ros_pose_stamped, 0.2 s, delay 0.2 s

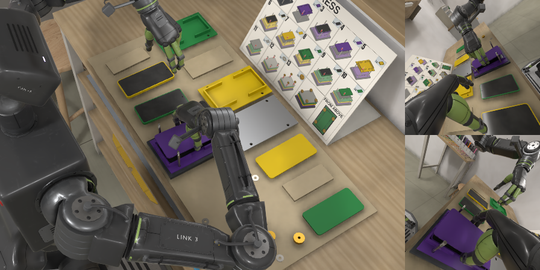R 389 7 60, 2 11 -99, 0 99 11, 71, tips 15 3 124, 23 89 125, 6 89 125, -10 43 56, -22 42 51. L 434 220 129, 0 0 -100, -26 97 0, 92, tips 15 7 125, 24 -100 126, 6 -101 125, -10 -40 65, -21 -39 60. Base. Camera 3 -709 1191, 30 50 -81, 85 -52 0
right_pose: {position: {x: 0.3889, y: 0.0075, z: 0.0603}, orientation: {x: 0.002, y: 0.998, z: 0.055, w: 0.012}}
right_gripper: {position: 0.0706}
right_thumb: {thumb_x: 0.0149, thumb_y: 0.0032, thumb_z: 0.1243}
right_index: {index_x: 0.0233, index_y: 0.0888, index_z: 0.1253}
right_middle: {middle_x: 0.0064, middle_y: 0.0889, middle_z: 0.1254}
right_ring: {ring_x: -0.0104, ring_y: 0.0430, ring_z: 0.0558}
right_little: {little_x: -0.0221, little_y: 0.0420, little_z: 0.0511}
left_pose: {position: {x: 0.4344, y: 0.2195, z: 0.1286}, orientation: {x: -0.130, y: 0.991, z: 0.000, w: 0.000}}
left_gripper: {position: 0.0922}
left_thumb: {thumb_x: 0.0150, thumb_y: 0.0068, thumb_z: 0.1246}
left_index: {index_x: 0.0237, index_y: -0.1003, index_z: 0.1255}
left_middle: {middle_x: 0.0064, middle_y: -0.1005, middle_z: 0.1251}
left_ring: {ring_x: -0.0099, ring_y: -0.0398, ring_z: 0.0654}
left_little: {little_x: -0.0210, little_y: -0.0389, little_z: 0.0595}
base: {forward: 0.0000, left: 0.0000, turn_left: 0.000}

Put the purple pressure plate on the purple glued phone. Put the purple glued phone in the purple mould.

right_pose: {position: {x: 0.3869, y: 0.0081, z: 0.0482}, orientation: {x: -0.003, y: 0.998, z: 0.058, w: 0.023}}
right_gripper: {position: 0.0552}
right_thumb: {thumb_x: 0.0164, thumb_y: 0.0254, thumb_z: 0.1232}
right_index: {index_x: 0.0225, index_y: 0.0776, index_z: 0.1252}
right_middle: {middle_x: 0.0062, middle_y: 0.0789, middle_z: 0.1243}
right_ring: {ring_x: -0.0106, ring_y: 0.0433, ring_z: 0.0556}
right_little: {little_x: -0.0215, little_y: 0.0412, little_z: 0.0514}
left_pose: {position: {x: 0.4343, y: 0.2196, z: 0.1285}, orientation: {x: -0.130, y: 0.991, z: 0.000, w: 0.000}}
left_gripper: {position: 0.0921}
left_thumb: {thumb_x: 0.0152, thumb_y: 0.0071, thumb_z: 0.1246}
left_index: {index_x: 0.0237, index_y: -0.1001, index_z: 0.1256}
left_middle: {middle_x: 0.0064, middle_y: -0.1012, middle_z: 0.1251}
left_ring: {ring_x: -0.0099, ring_y: -0.0396, ring_z: 0.0652}
left_little: {little_x: -0.0214, little_y: -0.0391, little_z: 0.0593}
base: {forward: 0.0001, left: 0.0000, turn_left: 0.000}
